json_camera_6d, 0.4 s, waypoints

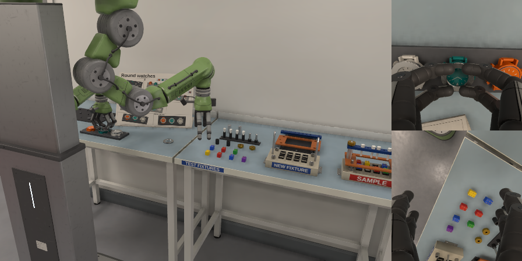R 27 -2 1347, -1 93 36, -9 -36 93, 126, tips 18 -74 147, 18 74 147, -18 74 147, -18 -74 147. L -465 -5 1649, -1 94 35, -92 -14 35, 9, tips 19 14 130, 18 -11 129, -18 -12 129, -18 11 129. Base. Camera 612, 1 -93 -36
{"right": {"position": [0.027, -0.002, 1.347], "rotation": [-0.996, 0.024, -0.090, -0.092, -0.355, 0.930], "gripper": 0.126, "thumb": [0.018, -0.074, 0.147], "index": [0.018, 0.074, 0.147], "middle": [-0.018, 0.074, 0.147], "ring": [-0.018, -0.074, 0.147]}, "left": {"position": [-0.465, -0.005, 1.649], "rotation": [-0.381, 0.316, -0.869, -0.924, -0.142, 0.354], "gripper": 0.009, "thumb": [0.019, 0.014, 0.130], "index": [0.018, -0.011, 0.129], "middle": [-0.018, -0.012, 0.129], "ring": [-0.018, 0.011, 0.129]}, "base": [0.000, 0.000, 0.000]}

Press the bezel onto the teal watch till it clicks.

{"right": {"position": [0.027, -0.002, 1.347], "rotation": [-0.996, 0.026, -0.089, -0.093, -0.355, 0.930], "gripper": 0.126, "thumb": [0.018, -0.074, 0.147], "index": [0.018, 0.074, 0.147], "middle": [-0.018, 0.074, 0.147], "ring": [-0.018, -0.074, 0.147]}, "left": {"position": [-0.467, 0.011, 1.653], "rotation": [-0.386, 0.318, -0.866, -0.923, -0.146, 0.357], "gripper": 0.018, "thumb": [0.019, 0.016, 0.131], "index": [0.018, -0.016, 0.131], "middle": [-0.018, -0.018, 0.131], "ring": [-0.018, 0.018, 0.131]}, "base": [0.000, 0.001, 0.000]}
